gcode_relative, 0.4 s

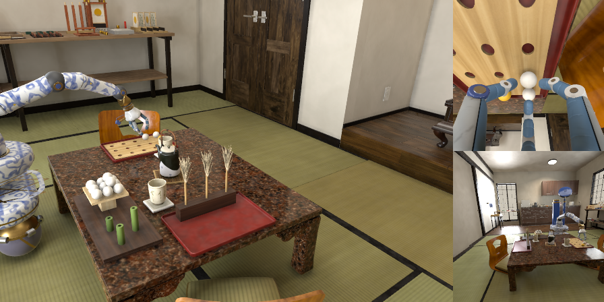R 784 61 394, 41 0 -91, 46 86 20, 42, tips 0 -30 146, 25 14 146, -25 14 146. Base. Camera 161 -1752 1099, 50 76 -40, 84 -54 2

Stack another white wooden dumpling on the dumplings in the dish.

G91 G1 X13.7 Y-0.2 Z-32.5 A0.0 B0.0 C0.0 S41.5
M100 (thumb) 0.0 -1.7 1.5
M100 (index) 5.0 2.5 1.6
M100 (middle) -5.0 2.7 1.9
